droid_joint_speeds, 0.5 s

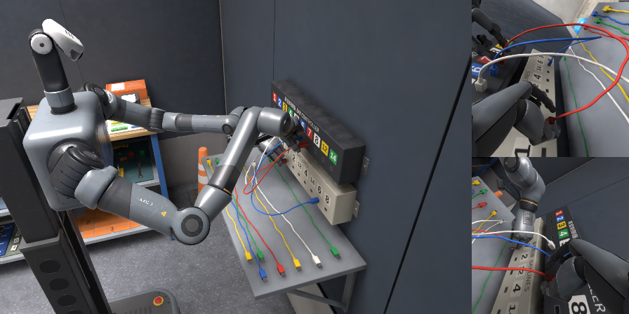R joints 48 30 -21 95 53 -68 -36, 712 -85 278, 51 0 -86, 32 93 20, 11, tips 16 27 123, 25 65 124, 6 45 70, -13 40 63. L joints 42 34 -39 88 52 -45 -34, 711 65 119, 50 0 -86, -32 93 -19, 13, tips 16 -26 123, 25 -67 125, 6 -44 73, -13 -40 65. Torso joints 706. Base. Camera 275 -961 870, 21 81 -55, 96 -28 -4

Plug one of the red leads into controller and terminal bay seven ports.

[0.00, 0.00, 0.00, 0.01, 0.00, 0.00, 0.00, 0.94, 0.002, 0.007, 0.000, 0.000, -0.006, 0.000, 0.000, -0.002, 0.005, 0.001, 0.000, 0.004, 0.00, 0.00, 0.00, 0.00, 0.00, 0.00, 0.00, 0.94, 0.002, -0.010, 0.000, 0.001, 0.008, 0.000, 0.000, 0.000, 0.000, 0.000, 0.000, 0.000, 0.000, 0.000, 0.000, 0.000]
